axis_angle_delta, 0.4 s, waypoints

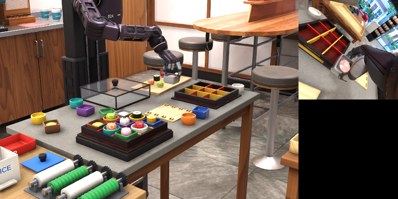R 553 -89 115, 0 0 -100, 100 2 0, 54, tips 13 6 104, 20 72 105, 6 72 105, -8 36 47, -18 35 43. Base. Camera 1602 -1562 607, -59 74 -32, 78 62 -1

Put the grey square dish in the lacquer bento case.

position: 4.7 16.2 -0.7; rotation: 0.06 0.11 -0.99 0.6; gripper: 3.9; thumb: 0.1 1.2 0.0; index: 0.0 -0.6 0.0; middle: 0.0 -0.6 -0.1; ring: 0.0 0.0 0.0; little: 0.1 -0.1 0.1
base: 0.0 0.0 0.0
